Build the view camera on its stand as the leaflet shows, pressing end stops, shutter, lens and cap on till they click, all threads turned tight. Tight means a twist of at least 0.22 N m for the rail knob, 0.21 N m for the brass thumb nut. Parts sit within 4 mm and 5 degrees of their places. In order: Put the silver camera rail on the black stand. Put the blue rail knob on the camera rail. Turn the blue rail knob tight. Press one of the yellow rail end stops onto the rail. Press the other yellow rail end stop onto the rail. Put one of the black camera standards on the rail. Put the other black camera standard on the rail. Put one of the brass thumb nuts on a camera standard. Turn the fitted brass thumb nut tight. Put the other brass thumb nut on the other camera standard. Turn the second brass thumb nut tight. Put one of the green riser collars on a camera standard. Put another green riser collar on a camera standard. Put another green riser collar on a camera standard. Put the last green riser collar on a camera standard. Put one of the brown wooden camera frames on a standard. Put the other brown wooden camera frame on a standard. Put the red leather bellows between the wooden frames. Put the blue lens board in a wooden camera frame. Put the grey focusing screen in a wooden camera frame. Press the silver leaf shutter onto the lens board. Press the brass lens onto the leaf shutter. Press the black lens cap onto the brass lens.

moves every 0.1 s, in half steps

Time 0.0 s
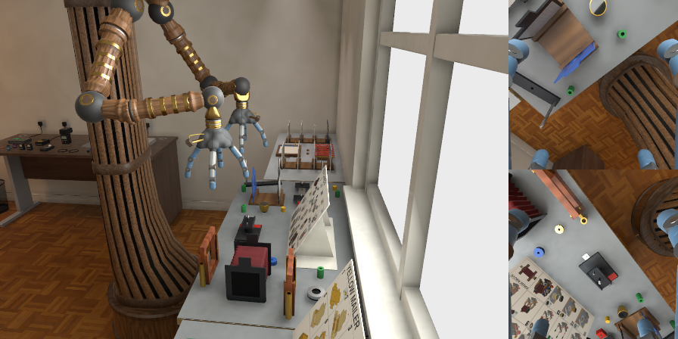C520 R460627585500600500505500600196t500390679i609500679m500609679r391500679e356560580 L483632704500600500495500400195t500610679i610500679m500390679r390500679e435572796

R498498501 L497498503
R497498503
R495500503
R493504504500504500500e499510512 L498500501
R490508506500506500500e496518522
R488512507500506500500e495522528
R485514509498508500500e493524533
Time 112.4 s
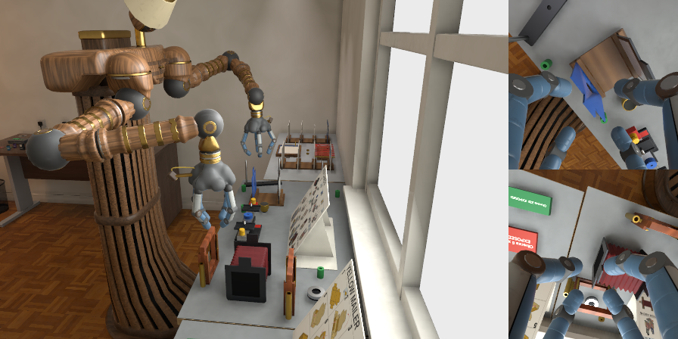C520 R465630500500600500559500581045t500468679i532500679m500532679r468500679e361571490 L502648718503600496599497511077t500549679i549500678m500451679r451500679e462541812

L510540583501464502500
L508546581501464502500
L510552581501464502500
L509562579501464502500
L507568576502464500500
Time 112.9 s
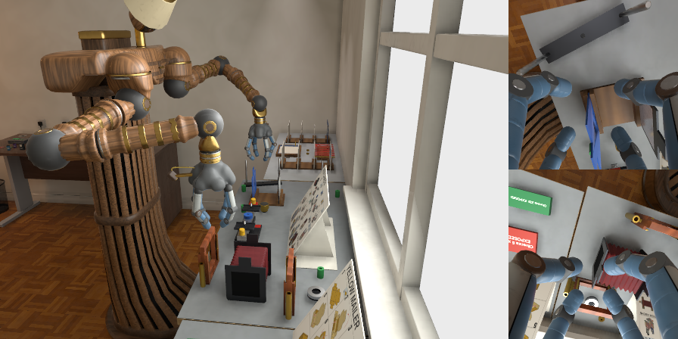C520 R465630500500600500559500581045t500468679i532500679m500532679r468500679e362571490 L505662741501600497590500545077t500549679i549500678m500451679r451500679e449549820

L509574570504466501500e478542515
L508580566504466501500e488548507
L506584557502466500500e485556509
L504584549502466500500
L504574534502472500500
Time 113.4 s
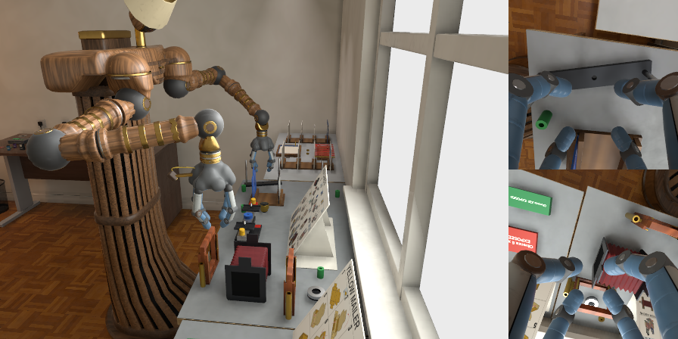C520 R465630500500600500559500581045t500468679i532500679m500532679r468500679e362571490 L507684758500600499570501571077t500549679i549500678m500451679r451500679e443564823

L500558516502482499500
L499536506502490499500
hold
hold
hold
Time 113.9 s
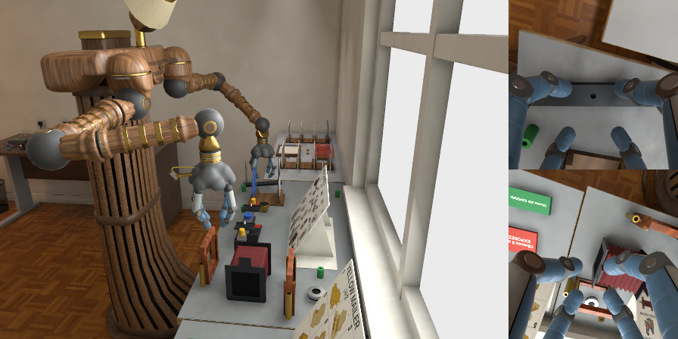C520 R465630500500600500559500581045t500468679i532500679m500532679r468500679e362571490 L508693760500600500563500578077t500549679i549500678m500451679r451500679e443570823

hold
hold
L500524500
L500546498
L499548498
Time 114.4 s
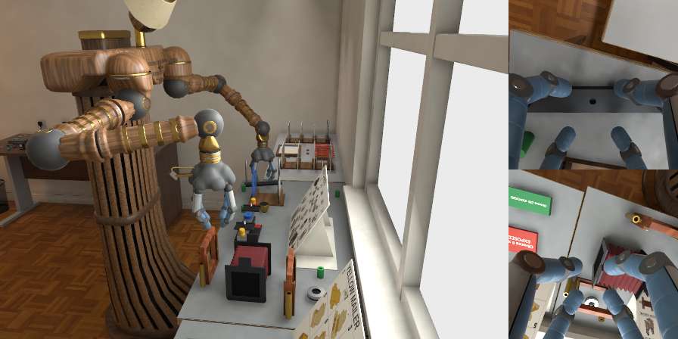C520 R465630500500600500559500581045t500468679i532500679m500532679r468500679e362571490 L508699760499600500563500577077t500549679i549500678m500451679r451500679e444574822

L498538500
L500534502
L498530501
L498516501
hold
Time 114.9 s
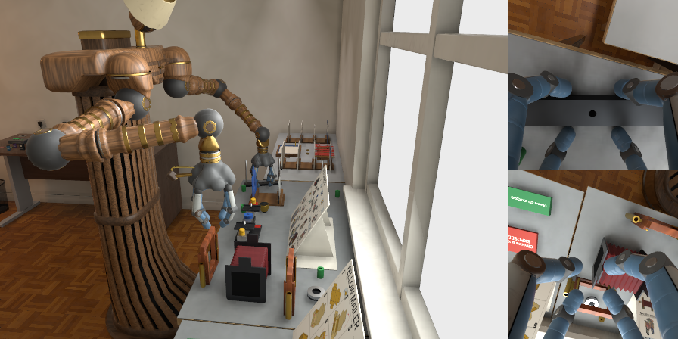C520 R465630500500600500559500581045t500468679i532500679m500532679r468500679e362571490 L508706759500600500563500577077t500548679i549500678m500452678r452500678e444580821

Lt500495500i496500500m500505500r505500500
Lt500490500i490500500m500511500r510500500
Lt500489500i489500500r511500500
Lt500489500i489500500m500511500r511500500
Lt500501500i489500500m500508500
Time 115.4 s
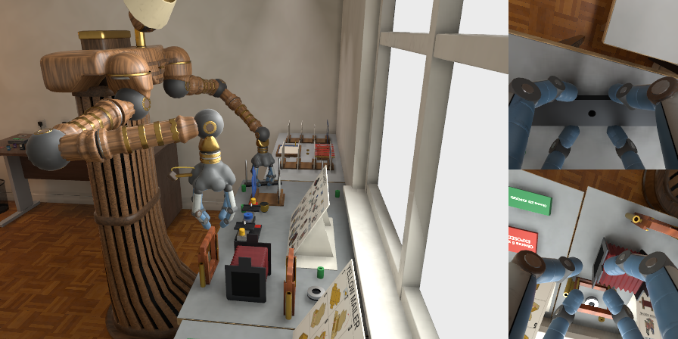C520 R465630500500600500559500581045t500468679i532500679m500532679r468500679e362571490 L508706760500600500563500578060t500539680i540500679m500460679r460500679e444580821

Lt500495498i493500497m500508497r508500497
Lt500488494i485499492m500517492r517500492
Lt500482492i478498489m501523488r524501488
Lm503521490r522503490
Li482495492r520505491
Li484494493m506518492r520507491
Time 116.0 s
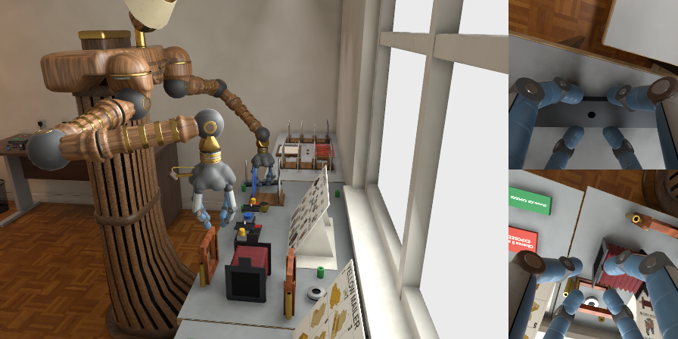C520 R465630500500600500559500581045t500468679i532500679m500532679r468500679e362571490 L508706760500600500563499578052t500537677i534503676m496465676r464496677e444580821

L496502499i484493493m507518492r520508491
hold
L496486499
L496460499t500486494i484491493m508518492r520510491
L499428498500502500500e500446508
L498404493i483490492r520511491e500432508
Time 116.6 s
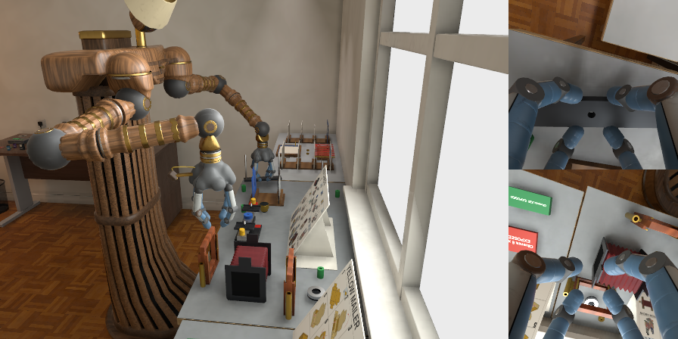C520 R465630501500600500559500581045t500468679i532500679m500532679r468500679e362571490 L508696759500600500564500577052t500536677i535503677m497465677r464497677e444574822

L496394483500502500500e500428506
L493396471m509518492r520512491
L492402461500504502500
L493410449500506502500i484489493m510518492r520514491
L490420433
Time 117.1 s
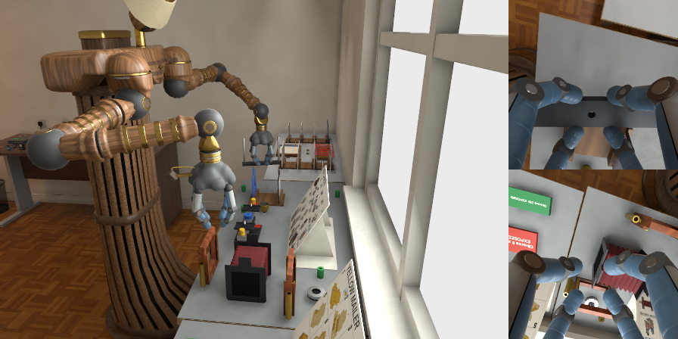C520 R465630500500600500559500581045t500468679i532500679m500532679r468500679e362571490 L506670749500600501566499575052t500537677i535503677m497465677r464497677e445557822

L487430422498504501500i484488492m511518492r520515490e542464480
L487442414498506500500
L487454408500506500500
L484464403500506502500t499486494i483487492m512518492r520515490
L484474401500506502500e580502453
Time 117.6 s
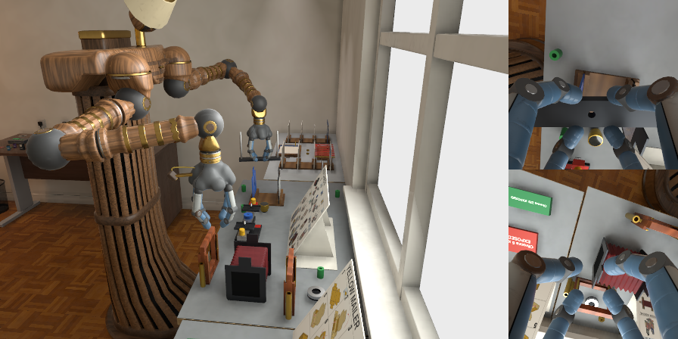C520 R465630500500600500559500581045t500468679i532500679m500532679r468500679e362571490 L503657724500600500570500572052t500537677i535502677m497465677r464497677e460552815

L485482399498504500500e582508445
L483488397498506500500t499486494i483486492m513518491e587512436
L483494399e586518431
L483500399498506501500e584524421
Re502500499 L483504399498506501500t499486494i483485492m514519491e582528416
